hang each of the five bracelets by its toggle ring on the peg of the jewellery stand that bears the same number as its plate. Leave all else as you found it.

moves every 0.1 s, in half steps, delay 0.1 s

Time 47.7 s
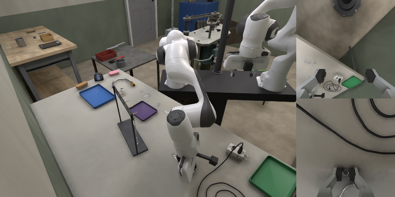C537 R539673352528595488459500409014e531590473 L616619451500600500599500486080e707526517

R500502500500500500496
hold
R500502500500500500505
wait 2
R500494500
R499484503499498503500
R497458504496494506500
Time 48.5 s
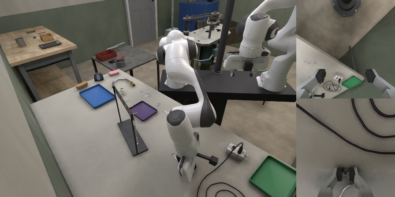C537 R538673352528595488459500409013e531588473 L616619451500600500599500486080e707526517

R497434504495490512500
R494410505493486522500e506432521
R492396511492480529500
R490384512491478531500 L500500500
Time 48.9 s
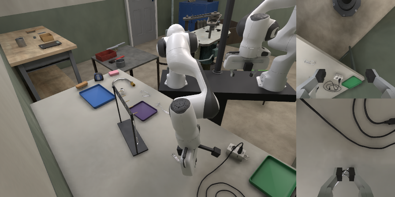C537 R537657353517597485469491406013e533574478 L616619451500600500599500486080e707526517

R491384513494476532500
R484394522496478531500
R472408532496478531500
R458432546497480529500
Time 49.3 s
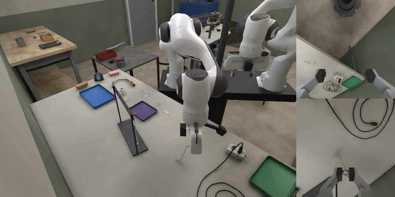C537 R534633358497598480489480403013e537558487 L616619451500600500599500486080e707526517

R448454560500482527500
R437472575499484525500
R432480582500486522500
R429486585502488521500
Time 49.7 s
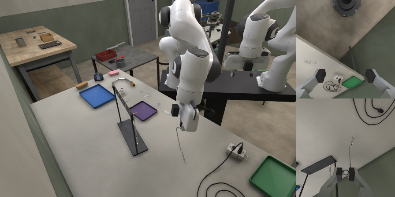C537 R522623372481595476508477403013e537543501 L616619451500600500599500486080e707526517

R429488585502488521500
R429486585502486521500
R428486584502486521500
R428488584505488522500
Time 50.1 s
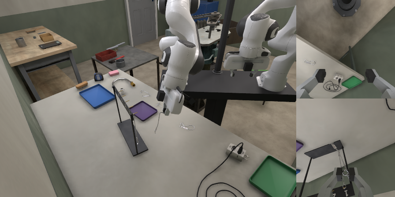C537 R506620391468591474522480404013e536533516 L616619451500600500599500486080e707526517

R429488585505488522500
R428486584505488522500
R427486582505488522500
R429488572505488522500
